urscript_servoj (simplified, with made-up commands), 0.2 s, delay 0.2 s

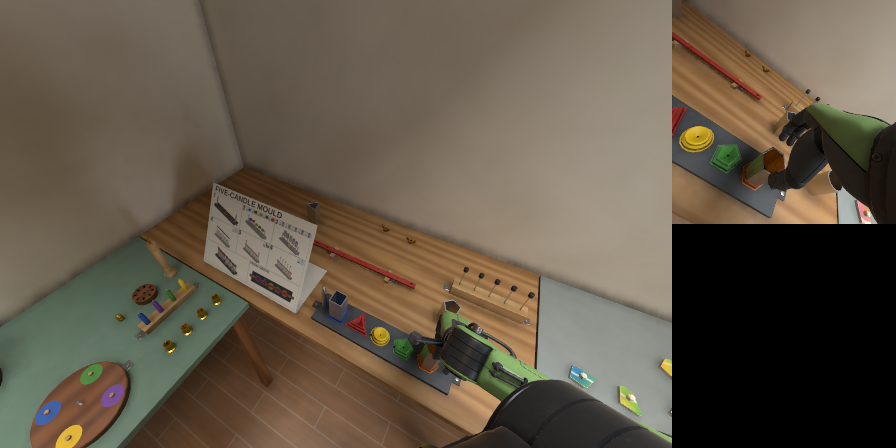R joints -35 46 129 -78 83, 297 -371 917, 1 1 -100, 65 -76 0, 52, tips 15 13 124, 24 80 125, 7 80 126, -10 40 66. Torso joints 826. Base. Camera 127 -31 1586, 67 -27 -69, -37 -93 0
servoj([-0.6118, 0.8112, 2.2592, -1.3625, 1.4496])
rq_move(117)
set_thumb([0.015, 0.013, 0.124])
set_index([0.024, 0.080, 0.125])
set_middle([0.007, 0.080, 0.126])
set_ring([-0.010, 0.040, 0.066])
set_torso([0.826])
set_base([0.000, 0.000, 0.0000])

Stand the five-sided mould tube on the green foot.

servoj([-0.6767, 0.9907, 2.2449, -1.2340, 1.5126])
rq_move(106)
set_thumb([0.015, 0.011, 0.124])
set_index([0.024, 0.083, 0.125])
set_middle([0.007, 0.082, 0.125])
set_base([0.000, 0.000, 0.0001])
